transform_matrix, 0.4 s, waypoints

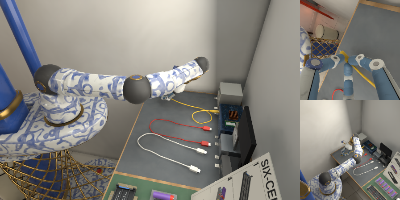R 491 131 52, -61 26 -74, 69 -29 -67, 9, tips 0 -21 147, 8 0 143, -7 0 142. Base. Camera 392 -667 651, 4 79 -62, 100 -8 -4
matrix: 0.392 0.685 -0.614 0.491 0.920 -0.290 0.264 0.131 0.003 -0.668 -0.744 0.052; gripper: 0.009; thumb: 0.000 -0.021 0.147; index: 0.008 0.000 0.143; middle: -0.007 0.000 0.142
base: 0.000 0.000 0.000

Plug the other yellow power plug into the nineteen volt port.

matrix: 0.739 0.548 -0.392 0.519 0.674 -0.596 0.437 0.125 0.006 -0.587 -0.809 0.052; gripper: 0.006; index: -0.006 -0.001 0.135; middle: 0.006 -0.002 0.135
